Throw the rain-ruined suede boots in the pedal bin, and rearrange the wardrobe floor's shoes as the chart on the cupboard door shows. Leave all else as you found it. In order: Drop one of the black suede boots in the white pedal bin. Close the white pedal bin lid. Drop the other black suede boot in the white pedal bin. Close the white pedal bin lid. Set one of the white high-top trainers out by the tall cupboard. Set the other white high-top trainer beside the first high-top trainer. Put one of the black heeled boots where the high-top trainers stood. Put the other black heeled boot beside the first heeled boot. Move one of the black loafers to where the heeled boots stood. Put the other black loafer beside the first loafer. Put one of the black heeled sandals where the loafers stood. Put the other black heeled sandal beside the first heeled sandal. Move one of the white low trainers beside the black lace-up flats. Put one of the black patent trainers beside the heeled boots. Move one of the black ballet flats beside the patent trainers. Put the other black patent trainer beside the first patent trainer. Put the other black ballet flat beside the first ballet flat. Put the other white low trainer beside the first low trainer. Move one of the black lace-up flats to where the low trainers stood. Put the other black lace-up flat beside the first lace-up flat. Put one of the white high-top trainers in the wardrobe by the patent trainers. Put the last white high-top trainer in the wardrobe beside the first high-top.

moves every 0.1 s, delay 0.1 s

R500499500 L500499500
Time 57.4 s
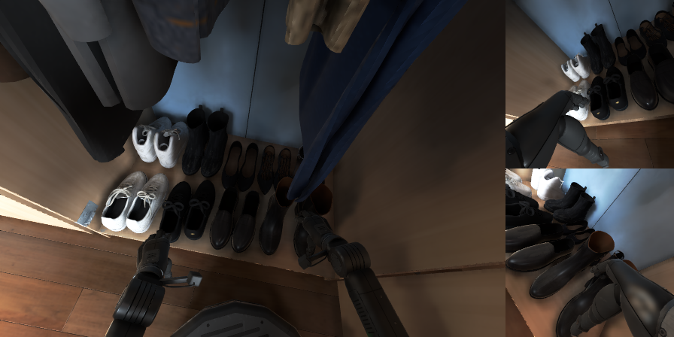C560 R564682290500600500477500597096t515488623i521606624m504606625r487607622l472604602e589614193 L459676270500600500523500403096t515512623i521394624m504394625r487393622l472396602e440621171 E485535

L500500498
L499502493499500499500
L497505485498500499500e503496487
L495508476497500499500e507493479
L493511466496500498500e509490471
L490513456495500498500e509485464
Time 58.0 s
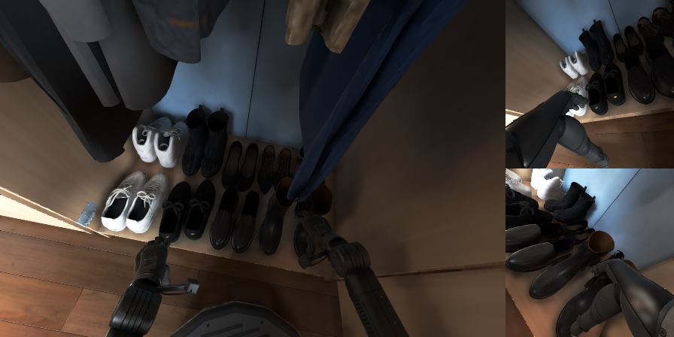C560 R564682290500600500477500597096t515488623i521606624m504606625r487607622l472604602e590614193 L458678264501600497523497403096t515512623i521394624m504394625r487393622l472396602e442620166 E485535

L487514448494500498500e510480460
L485512442493500499500e511475458
L482510437493500500500e511471457
L480506435493501501500e511467457
L479502434493501502500e510464460
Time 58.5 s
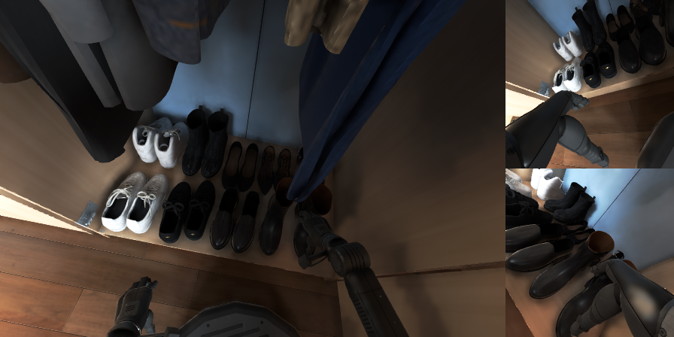C560 R564682290500600500477500597096t515488623i521606624m504606625r487607622l472604602e590614194 L451685235504599486523485404096t515512623i521394624m504394625r487393622l472396602e447608145 E485535

L479498437494501503500e510463465
L479495441494501504500e509463469
L480492447494501504500e507465474
L482491455495501504500e506469480
L486492465496501503500e505475485
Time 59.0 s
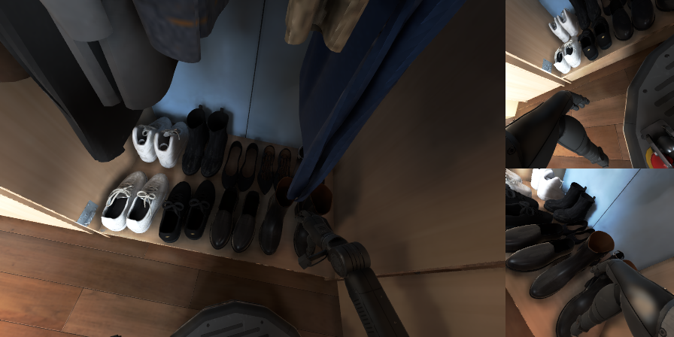C560 R564681290500600500477500597096t515488623i521606624m504606625r487607622l472604602e590614194 L440684202498597475522476405096t515512623i521394624m504394625r487393622l472396602e451588127 E485535

L490493476497501502500e503483491
L494496487498501502500
L497498495
hold
hold
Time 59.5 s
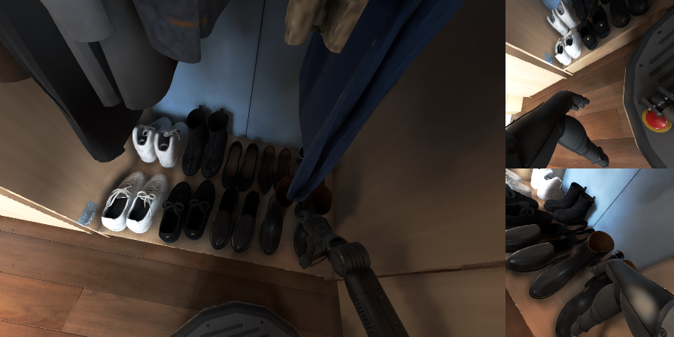C560 R564682290500600500477500597096t515488623i521606624m504606625r487607622l472604602e590614194 L435681191494595471522473406096t515512623i521394624m504394625r487393622l472396602e453580122 E485535

hold
B499505500
B498518501
B495534502
R498497499 B494545503
B494546503
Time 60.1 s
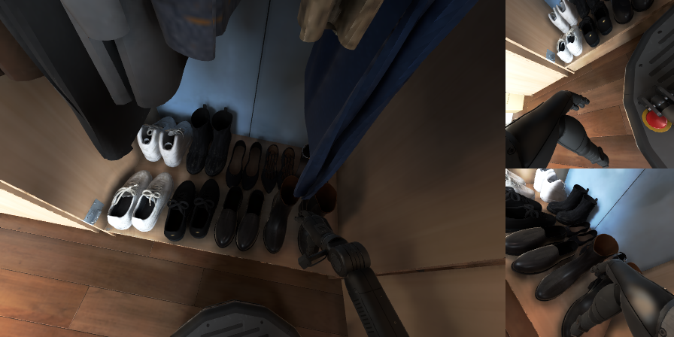C561 R563682290500600500477500597096t515488623i521606624m504606625r487607622l472604602e588614193 L434681190494595470522472406096t515512623i521394624m504394625r487393622l472396602e452580121 E485535

B495537503
B497522501
L502498500 B502507503
B512502512
B526505525
